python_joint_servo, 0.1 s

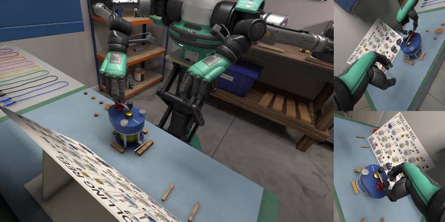R joints 89 39 -90 105 62 -56 38, 515 -21 200, 2 0 -100, 81 59 2, 29, tips 15 25 124, 24 69 125, 6 69 125, -10 41 64, -21 40 58. L joints 91 80 -82 128 79 -57 21, 439 210 262, 2 -2 -100, -86 51 -3, 33, tips 15 -23 124, 23 -71 126, 6 -71 125, -10 -40 66, -21 -39 60. Torso joints 293. Base. Camera 857 358 525, -70 -38 -60, -56 82 12
right.servo_j([1.550, 0.682, -1.573, 1.839, 1.084, -0.978, 0.656])
right.gripper.move(0.029)
right.move_thumb(0.015, 0.025, 0.124)
right.move_index(0.024, 0.069, 0.125)
right.move_middle(0.006, 0.069, 0.125)
right.move_ring(-0.010, 0.041, 0.064)
right.move_little(-0.021, 0.040, 0.058)
left.servo_j([1.583, 1.395, -1.434, 2.236, 1.382, -0.997, 0.369])
left.gripper.move(0.033)
left.move_thumb(0.015, -0.023, 0.124)
left.move_index(0.023, -0.071, 0.126)
left.move_middle(0.006, -0.071, 0.125)
left.move_ring(-0.010, -0.040, 0.066)
left.move_little(-0.021, -0.039, 0.060)
torso.move(0.293)
base.move(0.000, 0.000, 0.000)

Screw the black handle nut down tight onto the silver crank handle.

right.servo_j([1.549, 0.699, -1.562, 1.727, 1.458, -0.858, 0.043])
right.move_thumb(0.015, 0.026, 0.124)
right.move_index(0.024, 0.068, 0.126)
right.move_middle(0.006, 0.068, 0.125)
right.move_ring(-0.010, 0.041, 0.065)
left.servo_j([1.584, 1.394, -1.433, 2.237, 1.384, -1.000, 0.369])
left.gripper.move(0.034)
left.move_index(0.023, -0.072, 0.126)
left.move_little(-0.021, -0.039, 0.059)
torso.move(0.291)
